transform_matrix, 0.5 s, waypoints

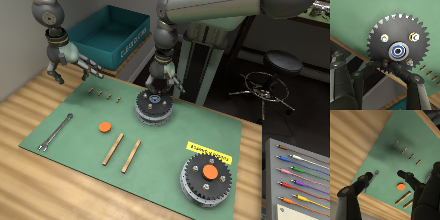R 466 -390 145, -1 0 -100, -64 77 0, 58, tips 0 -39 145, 23 103 129, 0 37 146, -23 101 131. L 343 -90 102, -1 0 -100, 57 -82 0, 18, tips 0 21 145, 23 -93 137, 0 -15 146, -23 -95 135. Base. Camera 869 65 626, -64 -15 -76, -34 94 10
right matrix: -0.767 -0.642 -0.006 0.466 -0.642 0.767 0.001 -0.390 0.004 0.005 -1.000 0.145; gripper: 0.058; thumb: 0.000 -0.039 0.145; index: 0.023 0.103 0.129; middle: 0.000 0.037 0.146; ring: -0.023 0.101 0.131
left matrix: 0.821 0.571 -0.006 0.343 0.571 -0.821 -0.001 -0.090 -0.006 -0.002 -1.000 0.102; gripper: 0.018; thumb: 0.000 0.021 0.145; index: 0.023 -0.093 0.137; middle: 0.000 -0.015 0.146; ring: -0.023 -0.095 0.135
base: 0.000 0.000 0.000

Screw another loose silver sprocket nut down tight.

right matrix: -0.767 -0.642 -0.006 0.466 -0.642 0.767 0.001 -0.390 0.004 0.004 -1.000 0.145; thumb: 0.000 -0.038 0.145; ring: -0.023 0.103 0.129
left matrix: 0.750 0.662 -0.004 0.342 0.662 -0.750 0.005 -0.090 0.001 -0.007 -1.000 0.099; gripper: 0.000; thumb: 0.000 0.009 0.142; index: 0.023 -0.092 0.138; middle: 0.000 0.000 0.141; ring: -0.023 -0.093 0.138
